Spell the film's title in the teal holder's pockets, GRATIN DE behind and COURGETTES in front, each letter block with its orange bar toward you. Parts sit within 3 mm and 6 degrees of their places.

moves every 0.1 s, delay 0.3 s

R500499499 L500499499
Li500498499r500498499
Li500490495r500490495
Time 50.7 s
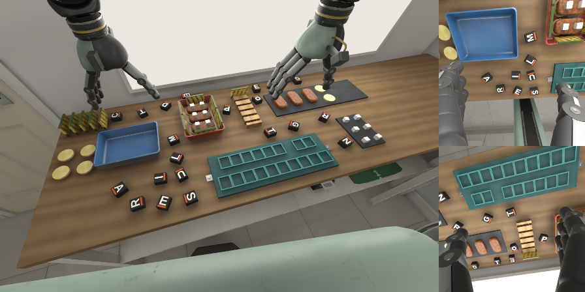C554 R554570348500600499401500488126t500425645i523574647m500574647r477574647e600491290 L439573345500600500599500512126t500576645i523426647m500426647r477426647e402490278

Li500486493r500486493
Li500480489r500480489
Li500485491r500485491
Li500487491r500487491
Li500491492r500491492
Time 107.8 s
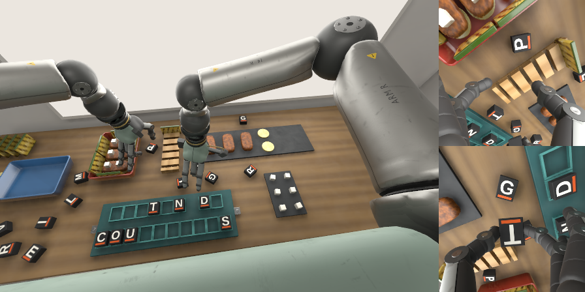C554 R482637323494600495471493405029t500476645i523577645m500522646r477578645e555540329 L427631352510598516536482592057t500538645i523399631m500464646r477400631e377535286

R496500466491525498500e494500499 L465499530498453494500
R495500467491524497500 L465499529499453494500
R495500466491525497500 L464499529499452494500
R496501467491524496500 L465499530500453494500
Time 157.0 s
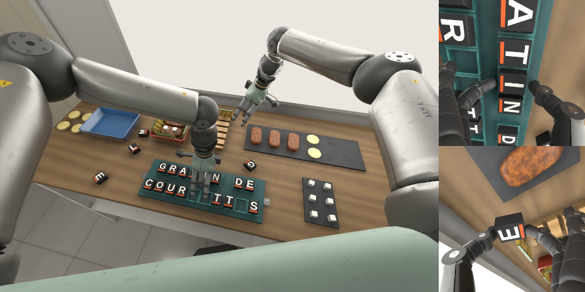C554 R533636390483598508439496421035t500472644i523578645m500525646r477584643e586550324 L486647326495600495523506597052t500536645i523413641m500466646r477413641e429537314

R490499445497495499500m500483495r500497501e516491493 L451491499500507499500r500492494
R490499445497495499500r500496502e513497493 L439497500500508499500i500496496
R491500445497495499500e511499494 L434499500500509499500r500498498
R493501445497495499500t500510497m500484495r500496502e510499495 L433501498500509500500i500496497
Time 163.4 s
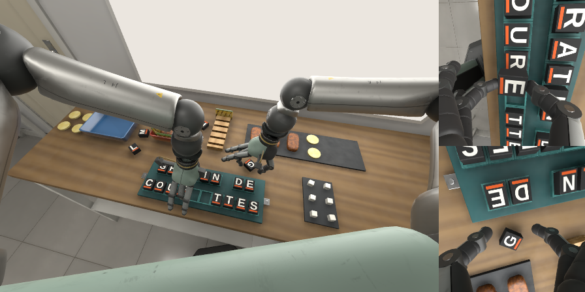C554 R531643332479597490414486549056t500462644i523602629m500536646r477603629e610552311 L477641309485598489526514596035t500528644i523422645m500475646r477423645e425534313

R501508507497512498500 L510502497500498500500e515496500
R499503502500504499500 L502501498
R499499499501501500500
hold
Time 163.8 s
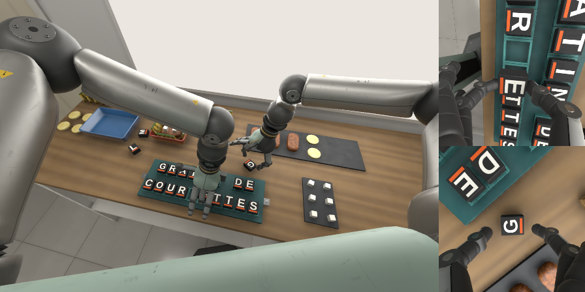C554 R533648339478597488437496578056t500462644i523602629m500536646r477603629e608555312 L488643307484598488521515597035t500528644i523422645m500475646r477423645e437533314

hold
hold
hold
R498499499 L497500499
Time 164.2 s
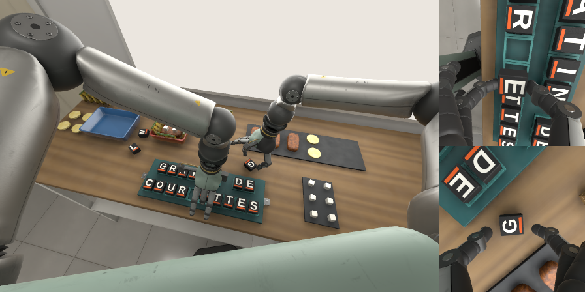C554 R533648339478597488438495579056t500462644i523602629m500536646r477603629e609555312 L488643307485598488521515597035t500528644i523422645m500475646r477423645e437532314

R497499499
hold
hold
hold
R500505498t500503500m500497500 L500506499
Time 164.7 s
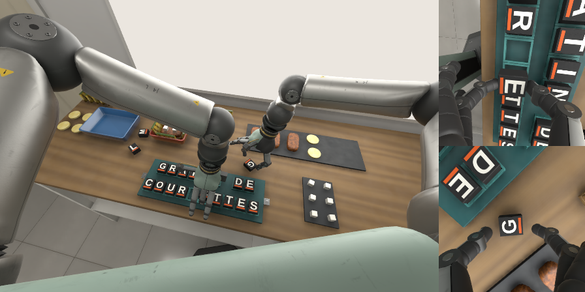C554 R532648339478597489438495578056t500462644i523602629m500536646r477603629e609555313 L487643307485598488521515597035t500528644i523422645m500475646r477423645e437533314

R500510498t500507500m500493500 L500513498500501501500
R499513498t500510500m500490500 L499513498
R499511499t500502500m500497500 L499508500501500500500
R499508499t500511498i500499502m500484496r500498502 L501504500
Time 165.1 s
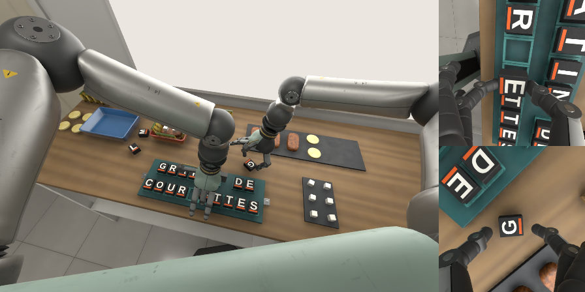C554 R533650339478597488438495578052t500464644i523602629m500534646r477603629e609557313 L488646306484598488521515597035t500528644i523422645m500475646r477423645e438535314

R499505499t500501500i500501500m500499500r500500499 L502502500501500498500
Rt500504501m500497501 L499504499503500494500
R500501499t500506499i500498502m500491499r500500499 L496506498505500489500
Rt500516495i500496504m500475491r500499501 L496505498
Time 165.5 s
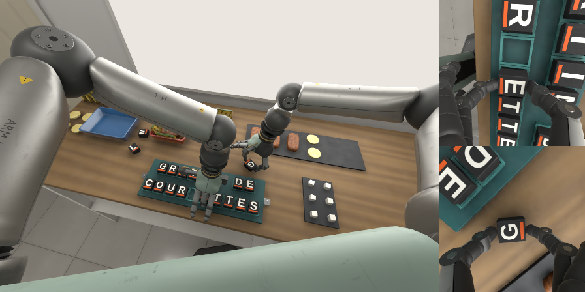C554 R532654339478597488438495578037t500471644i523603629m500525645r477601630e608559313 L488649307485598489521514597035t500528644i523422645m500475646r477423645e438536315

R499500499t500522492i500493506m500466485r500496503 L498502498501500497500
Rt500518494i500492506m500472489r500495504
Rt500517495i500493505m500474491r500494505 Lm500518495
Rt500515496i500494505m500476492r500496503 L500499499
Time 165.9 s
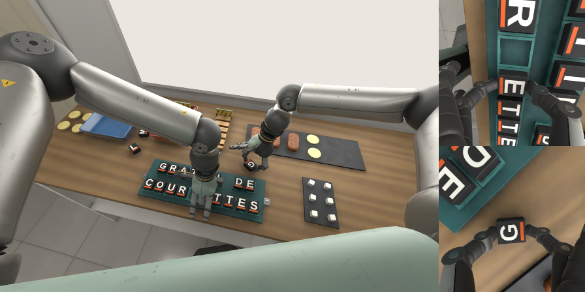C554 R533655339478597488438496578034t500473644i523599632m500524646r477597634e609559313 L488651307495600493522508597035t500527644i523422645m500475646r477423645e431538314

Rt500514496i500493504m500478492r500497502
Rt500513497i500493504m500480494 L499500499t500495499m500509498
Rt500512497i500494504m500481494 L499501499t500499500m500500499
Ri500493504r500498501 Lt500501500m500499500
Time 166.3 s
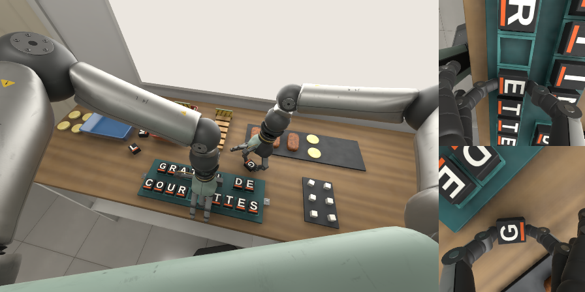C554 R533655339478597489438495578034t500473644i523591638m500524646r477591639e608559313 L487650307495600493522508597035t500527644i523422645m500475646r477423645e430538314

Rt500511497i500493504m500482494
Ri500497502r500498501 Lt500501500m500500499
Ri500498501m500483495r500497502 L499499499t500502500i500498499m500499500r500498499
R499492498500499500500r500496502 L499494499t500506500i500495498m500495500r500495498
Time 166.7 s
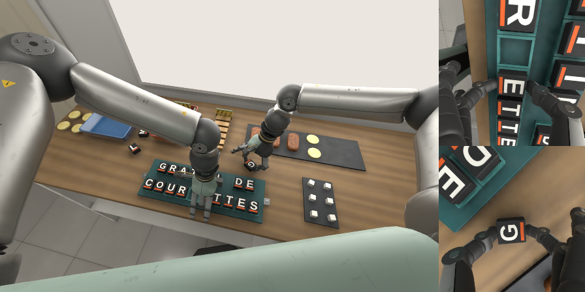C554 R533655339478597489438495578034t500472644i523582643m500525646r477588641e608559313 L487651307495600493522508597038t500529644i523422645m500473646r477423645e430538314

R498480498500498500500i500500499 L499486499t500511500i500486492m500491500r500486493
R492465495501493500500i500499500r500498501e496481505 L498473499t500509500i500483490r500485492
R484452490503484499500i500498500r500498501e490472509 L495456499500499500500t500505500i500484490m500494500r500487492
R475453485505473499500e480464513 L484452500501495500500i500488491r500488491
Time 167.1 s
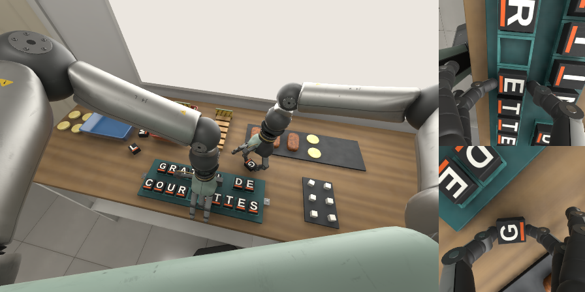C554 R532651339478597488437495578035t500472644i523580644m500525646r477584643e608557312 L487648307495600493522508597047t500533644i523417643m500469646r477417643e430536314

R467466480506464499500e469466518 L469461500501490500500i500493494r500491493e463473484
R462480478506458499500e458467520 L453475502501486500500i500496496r500493494e451482481
R460492478505456500500t500510498i500499501r500498501e453475520 L442489504502482500500r500496497e443493477
R461499477503455500500e451486518 L435498504502480500500i500498499e438502471
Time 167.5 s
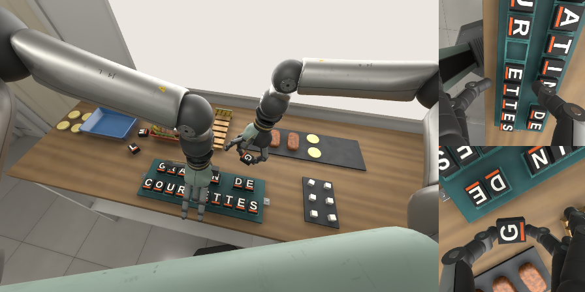C554 R523633333484598488413492549035t500472644i523578644m500525646r477582644e600543318 L480630307495600494515506599057t500538644i523401632m500463646r477402632e418523309

R461499477503456500500e449491515 L434500503502480500500e439504465
R461499477502456501500e447491512 L435500502502479500500e442506460
R463499476501457501500m500485495r500499500 L436499502502479500500e449508457
R463500477500456501500 L436499503502480500500e454509454
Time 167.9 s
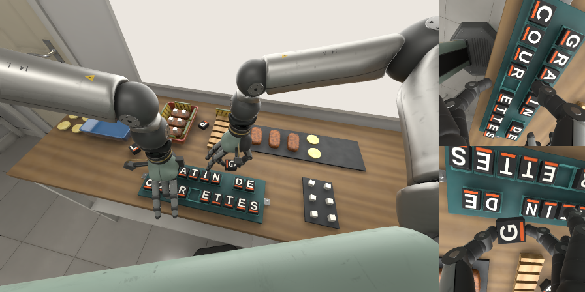C554 R507632324493599485402491483035t500472645i523578645m500524646r477581644e580535325 L454628309498600496487504599057t500538644i523397629m500463646r477397629e393523296

R463502477499455502500t500510498m500486496r500499500 L436499504502480500500
R464509479498458502500r500498501 L438499504502480500500
R466521480498460502500t500509498 L441499503501481501500
R473527483498468502500m500487496 L453499503501485501500
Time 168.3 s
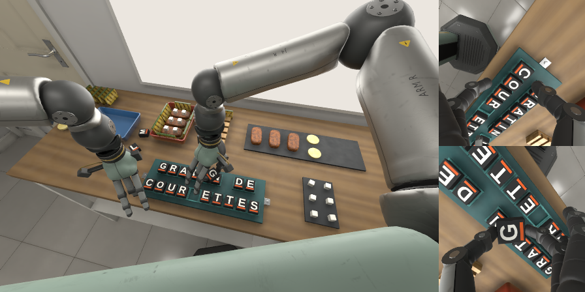C554 R490632315502599483433489427035t500472645i523577645m500524646r477579644e557532328 L427628311500600498457502590057t500538644i523397629m500463646r477397629e371527276

R483526488498478502500 L468499502501489501500
R493516494499488501500 L484499501501494501500
R500507498t500508498 L496498500
R501501499m500488497
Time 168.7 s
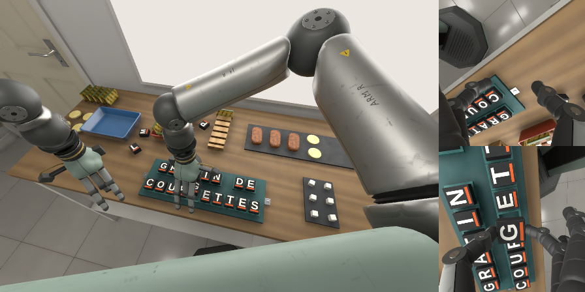C554 R479642308508598482475485404035t500472645i523577645m500524646r477578645e539537327 L406628313501600500437501578057t500538644i523397629m500463646r477397629e362533260

L502499499500500500500
hold
hold
hold
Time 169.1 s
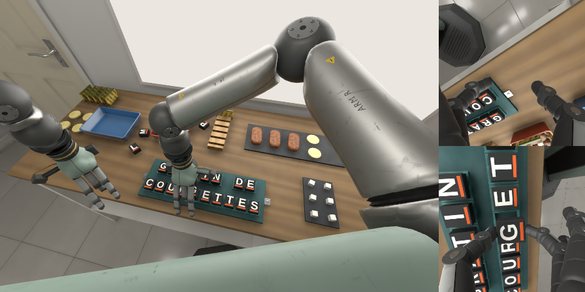C554 R478644308509598482479484403035t500472645i523577645m500525646r477578645e536538327 L404628313500600500436500577057t500538644i523397629m500463646r477397629e361533259

R503499499 L503498499
hold
R502499500
hold
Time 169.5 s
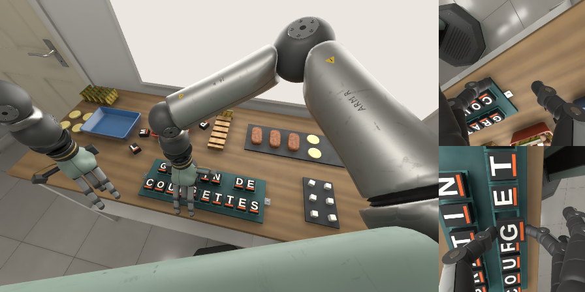C554 R478644308509598482479484403035t500472645i523577645m500525646r477578645e537538327 L404628313500600500436500577057t500538644i523397629m500463646r477397629e361533259

hold
R501506500
R502512501
R503512500
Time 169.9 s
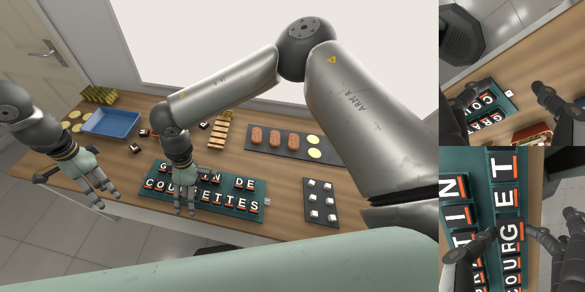C554 R478644308509598482479484404035t500472645i523577645m500525646r477578645e537538327 L405628313500600500436500577057t500538644i523397629m500463646r477397629e361533259

R502508499
R502504500500500500500
R503502501500500499500
R501504499503500494500e480498494
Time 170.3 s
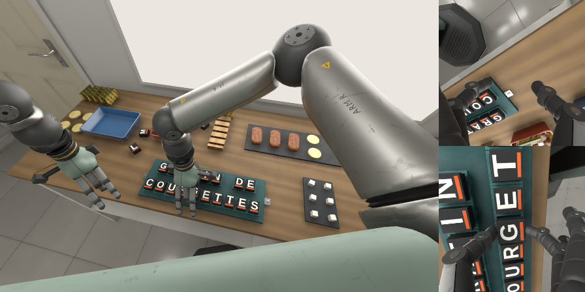C554 R478649308509598482479484404035t500472645i523577645m500525646r477578645e536541327 L405628313500600500436500577057t500538644i523397629m500463646r477397629e361533259

R498506497505500489500
R498505498504500492500
hold
hold
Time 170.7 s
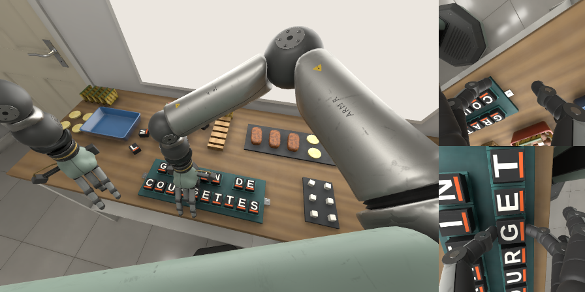C554 R478651309517597485478489403035t500472645i523577645m500525646r477578645e528541325 L404628313500600500436500577057t500538644i523397629m500463646r477397629e361533259

R503500499500499500500
R502500499
hold
R501500499t500505499m500491498
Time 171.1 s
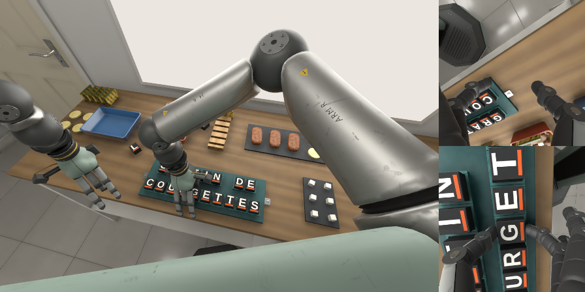C554 R478651308519597487478491403035t500472645i523577645m500525646r477578645e526541324 L405628313500600500436500577057t500538644i523397629m500463646r477397629e361533259

Rt500502499m500497499
R501501499t500499500m500501500
L500499500
Rt500499500 L497499500
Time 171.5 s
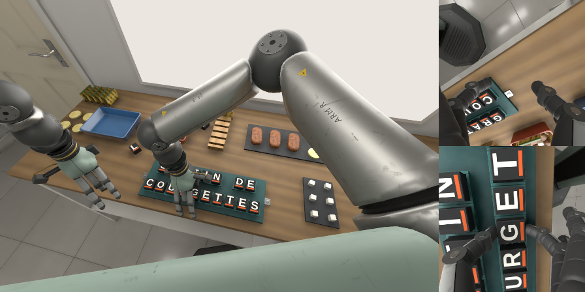C554 R478651309520597487478491403036t500472645i523577645m500525647r477578645e526541324 L405628313500600500436500577057t500538644i523397629m500463646r477397629e361533259

R501499499t500499500m500501500 L494500499500499500500
R501497499t500496500m500503500 L492500499e499498496
R501490499t500492500i500508496m500508500r500508496 L492499500500499500500e500499498
R502480499t500490500i500515491m500509500r500514492 L493499500e499500497
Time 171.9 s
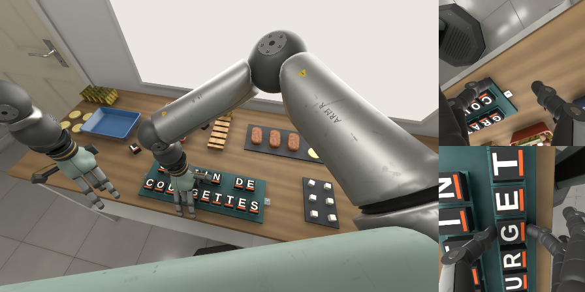C554 R478652308520597487478491403039t500470645i523577645m500527647r477578645e526541324 L403628313500600500435500576057t500538644i523397629m500463646r477397629e361534258

R505463500500501500500t500493500i500519488r500515491 L495499499500499500500e500501499
R510450502501503500500i500516490r500513491e515461497 L497499499
R525453506502507501500i500512492r500512491e529456498 L499499499
R540466510503511501500r500509493e547467503
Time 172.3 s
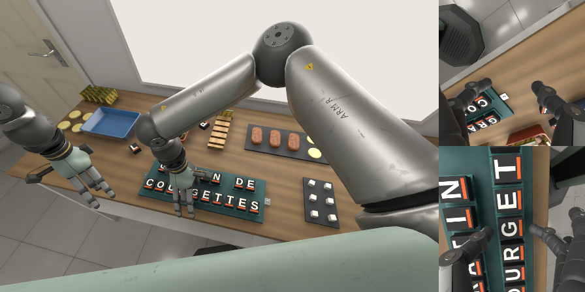C554 R479643308520597487478491403055t500463645i523590638m500535647r477589639e529535324 L400628313501600500434501575057t500538644i523397629m500463646r477397629e360533256

R554482514504514502500i500503497r500506495e560485507 L502498499500500501500
R563494517505517502500r500503497e567493505 L502499500
R567499518505518502500i500503498r500502498
R566500518505518503500i500504496
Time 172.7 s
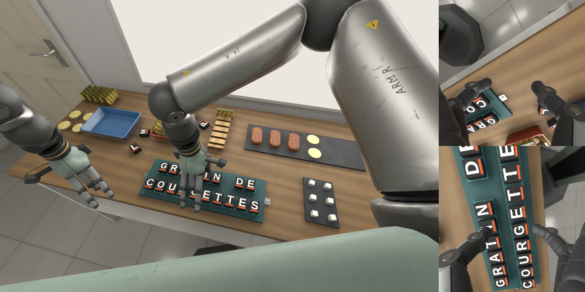C554 R494628313516598489463496407057t500461645i523601631m500536647r477600631e549521325 L399628313500600500434501575057t500538644i523397629m500463646r477397629e360533257

R564499517505518503500i500503497
R565499517504519503500e572503480
R565499518504518503500e569504473
R565499518504518503500e566508467
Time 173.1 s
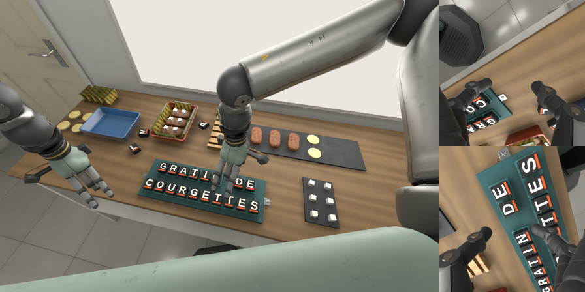C554 R522628321509599493439500420057t500461645i523602629m500536647r477602629e581521321 L399628313500600500434500575057t500538644i523397629m500463646r477397629e360533256

R564500517504518503500e562518464 L501499499
R558500516503516503500
R544500511502512502500
R528499507502508501500
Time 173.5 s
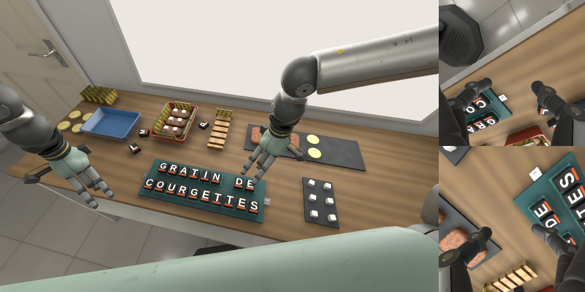C554 R549628328502600497420500440057t500461645i523603629m500536647r477602629e611525307 L398628313500600500434500575057t500538644i523397629m500463646r477397629e359533256

R511499503
hold
R500499499500500499500
R500499499
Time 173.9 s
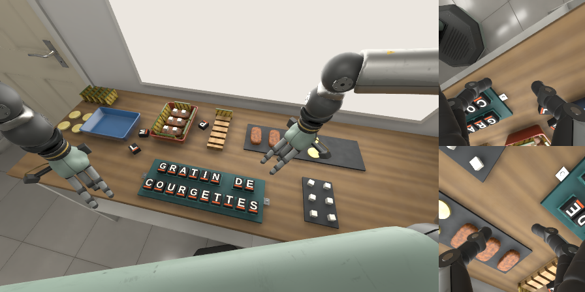C554 R562628332499600499413499450057t500461645i523603629m500536647r477602629e622530298 L398628314500600500434500575057t500538644i523397629m500463646r477397629e359533257

hold
hold
hold
hold
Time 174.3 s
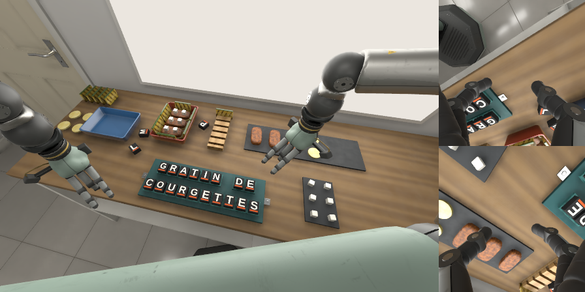C554 R563628332500600499413500450057t500461645i523603629m500536647r477602629e622530298 L398628313500600500434500575057t500538644i523397629m500463646r477397629e359533256

hold
hold
hold
hold
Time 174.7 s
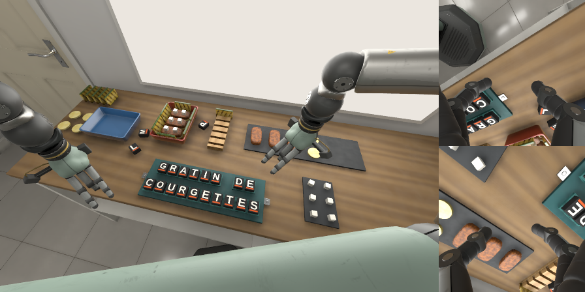C554 R563628332500600499413500450057t500461645i523603629m500536647r477602629e622530298 L398628313500600500434500575057t500538644i523397629m500463646r477397629e359533257

hold
hold
hold
hold
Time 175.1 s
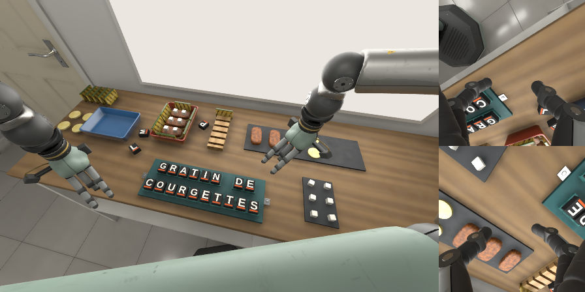C554 R563628332500600499413500450057t500461645i523603629m500536647r477602629e622530298 L398628313500600500434500575057t500538644i523397629m500463646r477397629e359533256

done
